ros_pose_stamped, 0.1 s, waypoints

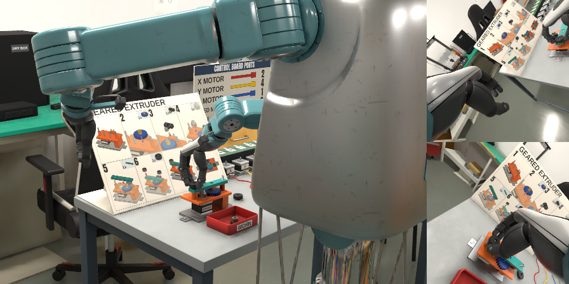R 490 -49 101, 0 0 -100, 100 -2 0, 23, tips 15 26 124, 21 64 126, 4 65 125. L 536 241 212, 0 0 -100, -86 51 0, 27, tips 16 -25 125, 21 -68 125, 4 -67 125. Base. Camera -515 912 581, 67 -69 -26, -71 -70 2
right_pose: {position: {x: 0.4900, y: -0.0485, z: 0.1008}, orientation: {x: -0.714, y: -0.700, z: -0.002, w: 0.002}}
right_gripper: {position: 0.0231}
right_thumb: {thumb_x: 0.0153, thumb_y: 0.0263, thumb_z: 0.1245}
right_index: {index_x: 0.0211, index_y: 0.0643, index_z: 0.1261}
right_middle: {middle_x: 0.0039, middle_y: 0.0645, middle_z: 0.1254}
left_pose: {position: {x: 0.5358, y: 0.2414, z: 0.2119}, orientation: {x: -0.494, y: 0.870, z: 0.001, w: 0.001}}
left_gripper: {position: 0.0272}
left_thumb: {thumb_x: 0.0156, thumb_y: -0.0254, thumb_z: 0.1245}
left_index: {index_x: 0.0213, index_y: -0.0679, index_z: 0.1252}
left_middle: {middle_x: 0.0042, middle_y: -0.0673, middle_z: 0.1248}
base: {forward: 0.0000, left: 0.0000, turn_left: 0.000}

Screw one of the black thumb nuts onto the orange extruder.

right_pose: {position: {x: 0.4902, y: -0.0486, z: 0.1004}, orientation: {x: -0.714, y: -0.700, z: -0.001, w: 0.002}}
right_gripper: {position: 0.0077}
right_thumb: {thumb_x: 0.0151, thumb_y: 0.0277, thumb_z: 0.1243}
right_index: {index_x: 0.0211, index_y: 0.0613, index_z: 0.1246}
right_middle: {middle_x: 0.0039, middle_y: 0.0616, middle_z: 0.1249}
left_pose: {position: {x: 0.5359, y: 0.2411, z: 0.2119}, orientation: {x: -0.495, y: 0.869, z: 0.002, w: 0.001}}
left_gripper: {position: 0.0280}
left_thumb: {thumb_x: 0.0152, thumb_y: -0.0253, thumb_z: 0.1248}
left_index: {index_x: 0.0213, index_y: -0.0678, index_z: 0.1251}
left_middle: {middle_x: 0.0043, middle_y: -0.0668, middle_z: 0.1248}
base: {forward: -0.0002, left: 0.0000, turn_left: 0.000}
